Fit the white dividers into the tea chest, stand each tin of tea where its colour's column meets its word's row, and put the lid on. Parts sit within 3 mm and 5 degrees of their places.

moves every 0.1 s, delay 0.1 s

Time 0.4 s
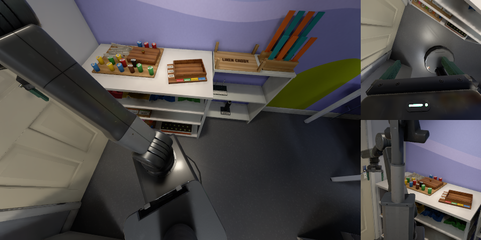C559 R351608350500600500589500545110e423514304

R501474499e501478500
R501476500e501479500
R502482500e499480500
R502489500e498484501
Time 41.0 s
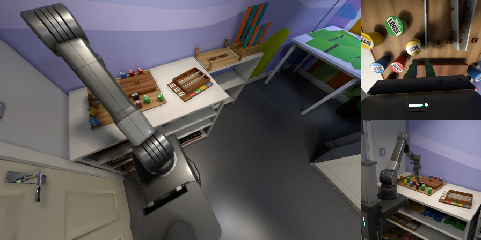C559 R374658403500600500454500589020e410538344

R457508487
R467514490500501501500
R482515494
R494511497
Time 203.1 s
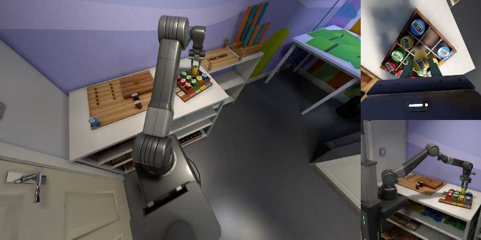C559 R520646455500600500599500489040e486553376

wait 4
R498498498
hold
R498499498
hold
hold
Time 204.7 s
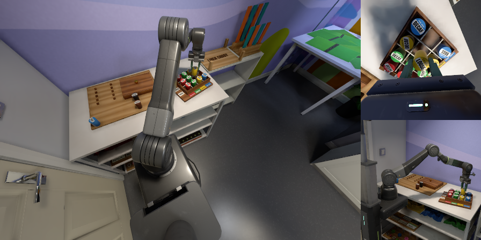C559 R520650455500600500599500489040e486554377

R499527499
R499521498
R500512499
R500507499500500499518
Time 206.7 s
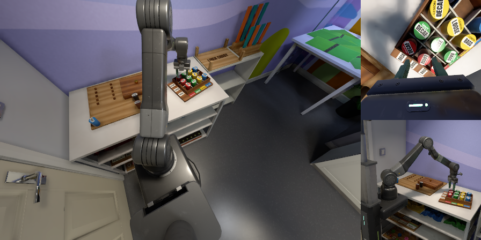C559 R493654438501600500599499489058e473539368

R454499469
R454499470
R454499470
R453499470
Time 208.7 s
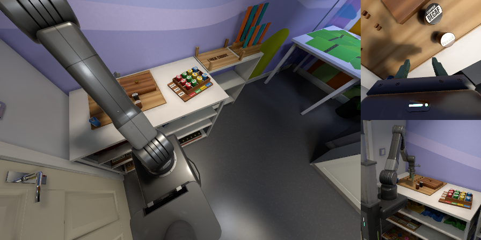C559 R394654375501600500599499489058e423521329

R455499470
R455499471
R455500471
R455500471500500501500
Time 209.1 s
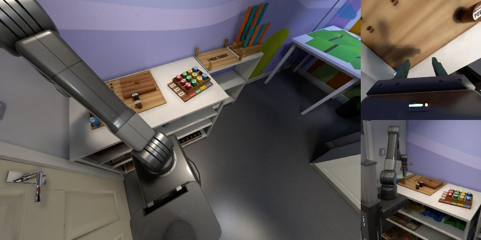C559 R375654362501600500599499489058e414522321

R456500471
R462502474
R470505479
R482508488
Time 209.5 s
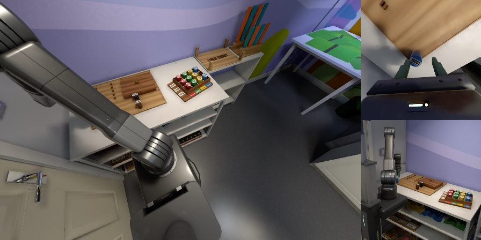C559 R356656350501600500599499489058e404527313

R493509495
R500506499
hold
hold
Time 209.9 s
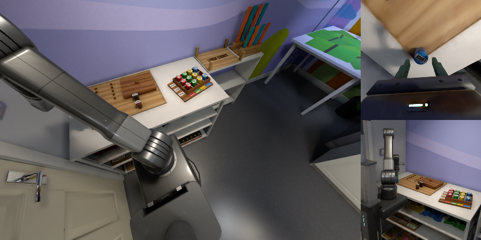C559 R353658348501600500599499489058e401529312

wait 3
R502499500
R503499500
hold
hold
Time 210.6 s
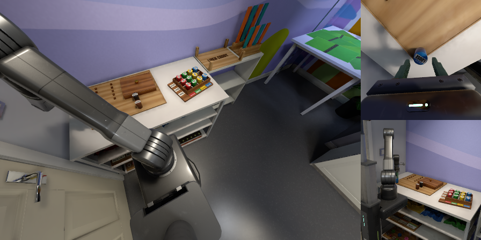C559 R354658348500600500599500489058e401529313

R501499500
R501500500
R501506500
R500514501
R500517501
R501515500
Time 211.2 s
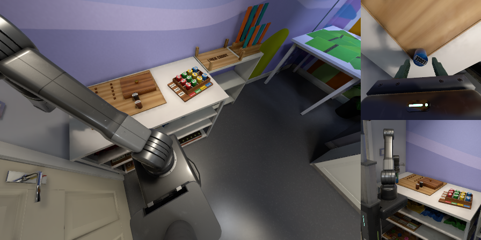C559 R354661349500600500599500489058e399530313

R502508499
hold
R501500500
R501500500500500500460
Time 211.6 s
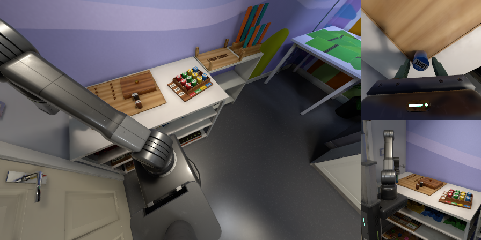C559 R354666349500600500599500489058e397533314

R501499500500500500460
R501499500500500500460
hold
R501499499500500500490
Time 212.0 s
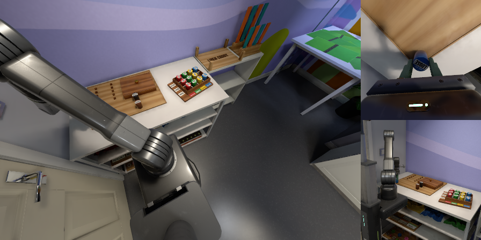C559 R354666349501600500599499489040e397533314

R501499499500500501490
R501499499500500501490
R502499500500500500500
hold
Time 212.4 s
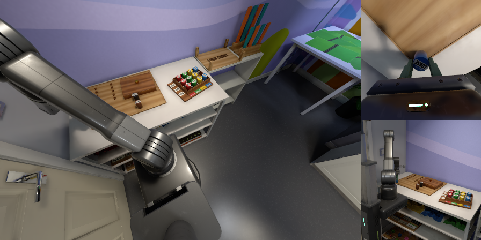C559 R354666349500600500599500489040e397533314

hold
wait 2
R501492499
R502483500
R507470504
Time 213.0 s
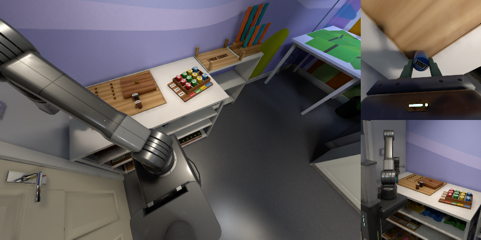C559 R354664349500600500599500489040e399531314

R515461509
R527462516
R536469522
R542478526
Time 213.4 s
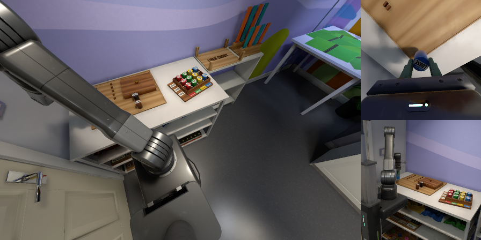C559 R360651353500600500599500489040e408524314

R545484528
R547490529
R548493529
R548496529
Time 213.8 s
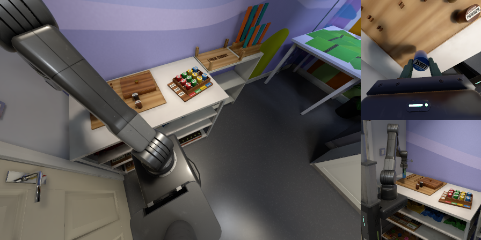C559 R378644365500600500599500489040e421518318

R547498529
R547499529
R547499529
R547499529
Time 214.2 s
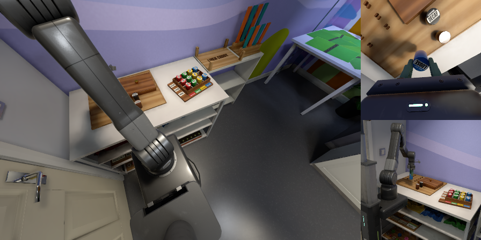C559 R398643378500600500599500489040e430516324

R547499530
R547499530
R547499529
R547499528
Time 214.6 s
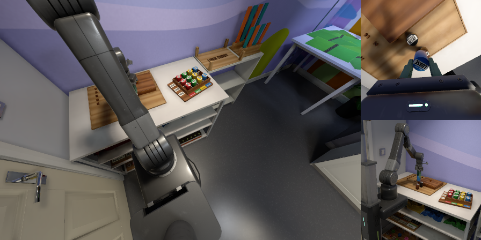C559 R420643393500600500599500489040e440516333

R547499529
R547499529
R547499529
R547499528
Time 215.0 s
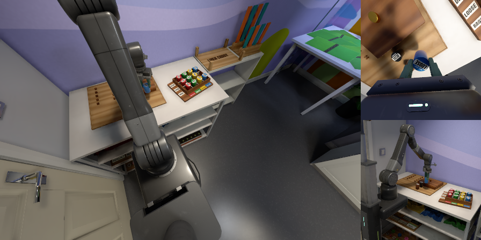C559 R438642404500600500599500489040e446518339

R547499529
R546499529
R546500529
R546499528
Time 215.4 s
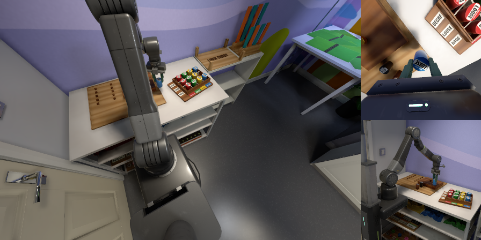C559 R457642417500600500599500489040e455522348

R546499529
R546499529
R546499529
R546499528
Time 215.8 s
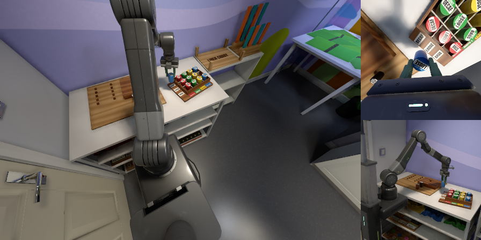C559 R480642432500600500599500489040e467530359

R546499528
R546499528
R546499529
R546499529
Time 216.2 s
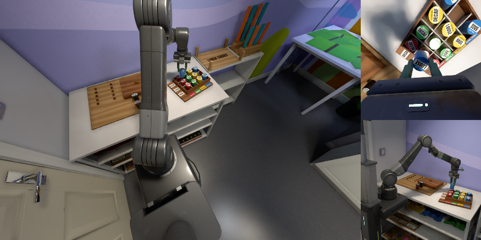C559 R500642444500600500599500489040e477540368

R545499528
R545498528
R544499528
R540502525
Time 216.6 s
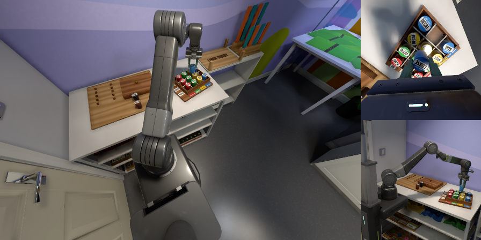C559 R517642456500600500599500489040e485551375

R533505520
R519507512
R508508504
R501505500
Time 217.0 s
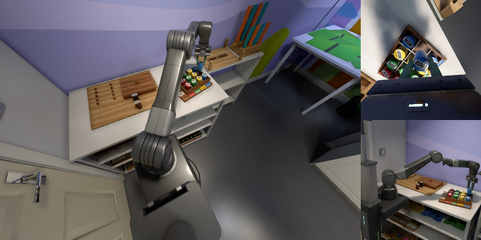C559 R531645465500600500599500489040e492567382

hold
hold
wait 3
R498498497
hold
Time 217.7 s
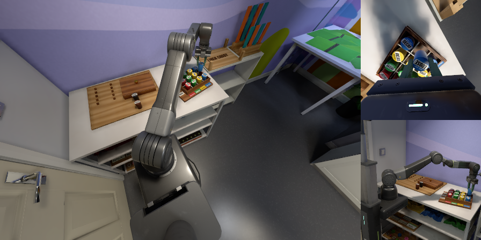C559 R531646465500600500599500489040e493568382

R498498498
hold
hold
R500508499
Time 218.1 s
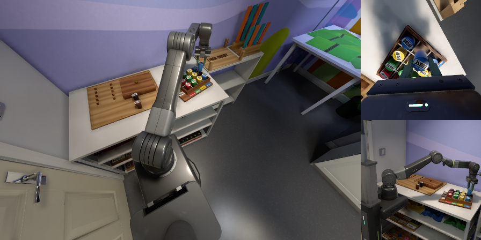C559 R531646465500600500599500489040e492567382

R501517498
R501527498
R500530498
R499528498
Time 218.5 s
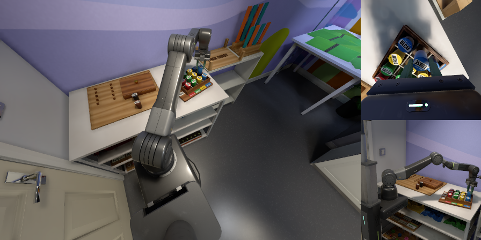C559 R531655465500600500599500489040e493570383

R499521499
R499513499
R500507499500500499518
hold
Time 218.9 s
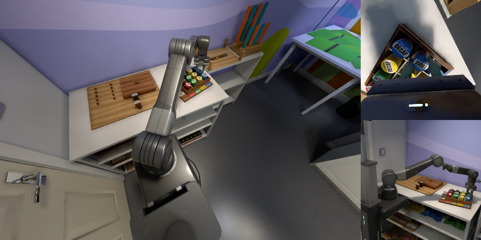C559 R531664465500600500599500489040e493575385

R499500498500500500500
hold
hold
hold
R500492499
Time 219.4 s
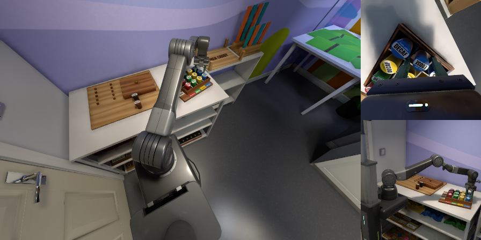C559 R531664465500600500599500489058e493575385

R499484499
R495475498
R488472496500500500488
R473479492500497500500
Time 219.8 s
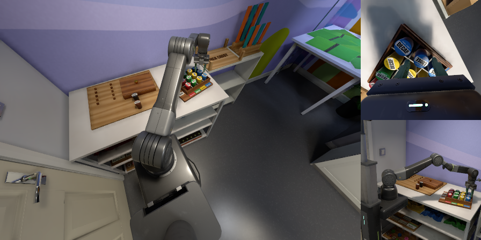C559 R530658465500600500599500489058e492572384

R458488489500495500500
R448494488500494500500
R446497487500494500500
R446499487500494500500
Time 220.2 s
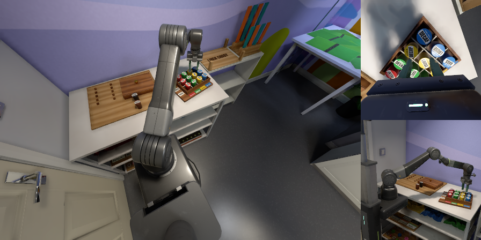C559 R514653461501600500600499495046e484559380

R446499487500494500500
R446499487500493500500
R446499487500493501500
R446499487500494501500
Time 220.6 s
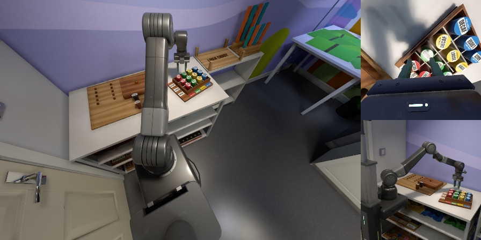C559 R491653456501600500600499505046e471550376

R447499487500494500500
R446499487500493500500
R446499487500493500500
R446499487500494500500
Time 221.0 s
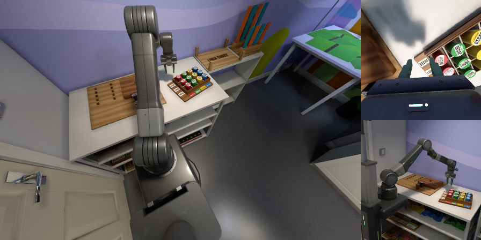C559 R469653450501600500599499514046e459545372

R446499487500494501500
R446499487500494501500
R446499487500494500500
R446499487500493500500
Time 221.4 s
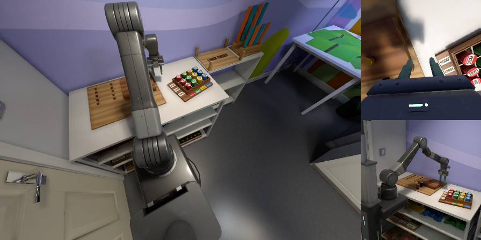C559 R446653445500600500597500523046e447542368

R446499487500493501500
R447499487500494501500
R448500487500494500500
R454502489500494500500
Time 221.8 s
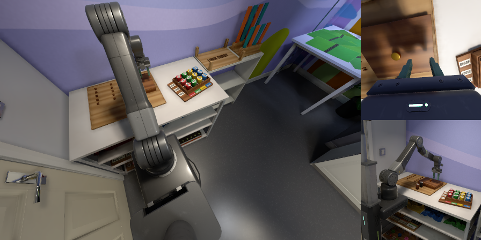C559 R420653439500600500594500534046e433542363

R462505491500495500500
R477508494
R490510497
R498506499
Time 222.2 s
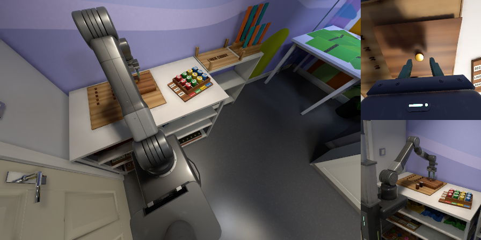C559 R407655436501600500592499539046e427544362

hold
hold
hold
hold
R502499500
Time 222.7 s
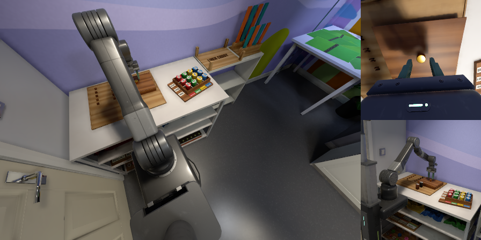C559 R406657436501600500592499539046e427545362

hold
R502500499
R501500499
hold
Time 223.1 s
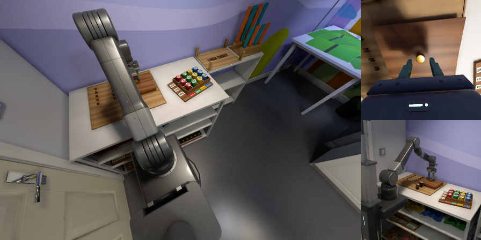C559 R406657436501600500592499539046e427545363

hold
R500508498
R500517498
R500520498
R500515499
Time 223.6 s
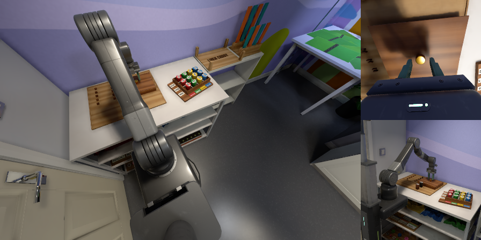C559 R406661436501600500592499539046e426547364

R500508499
hold
hold
R500499499500500501460
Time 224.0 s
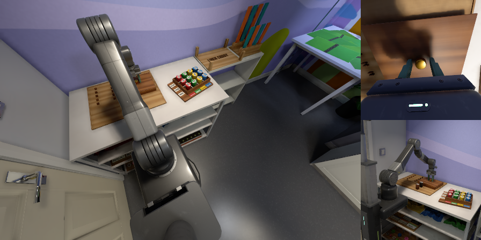C559 R406665436501600500592499539046e425549365

R500499499500500501460
R501499499500500500460
hold
R500500499500500500460
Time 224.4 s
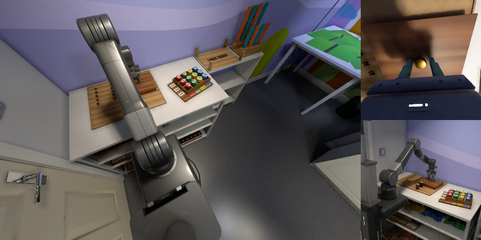C559 R406665436500600500592500539045e426549365

R500500499500500500473
hold
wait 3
R500493499
R500484499
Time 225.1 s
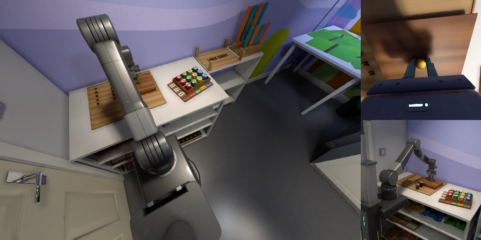C559 R406665436500600500592500539027e425549365

R501468500
R505457500
R517456502500499500500
R532463503500497500500
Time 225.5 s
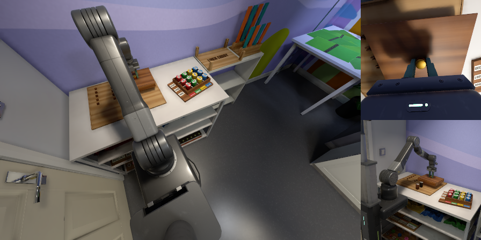C559 R408651436500600500592500539027e428543361

R544475505500496500500
R550484506500496500500
R553492506500497500500
R554495506500497500500
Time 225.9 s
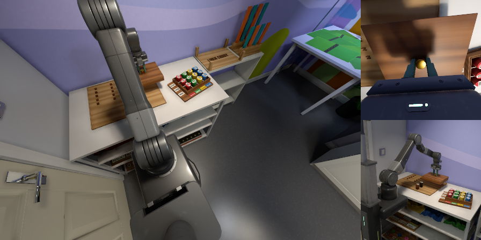C559 R429642439500600500589500545027e441536360

R554497506500497500500
R553498506500496499500
R553499506501496499500
R553499506501496500500
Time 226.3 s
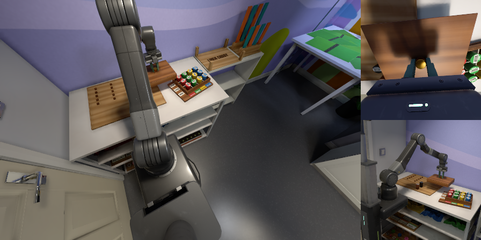C559 R449642442500600500587500549027e449535362

R554498506500497500500
R553498506500497500500
R553498506500496499500
R553498506500496499500
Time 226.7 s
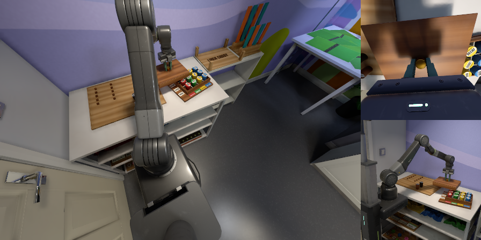C559 R475642446500600500584500555027e463537366

R553498506500497500500
R553498505500497500500
R552498505501496500500
R551499505501496499500
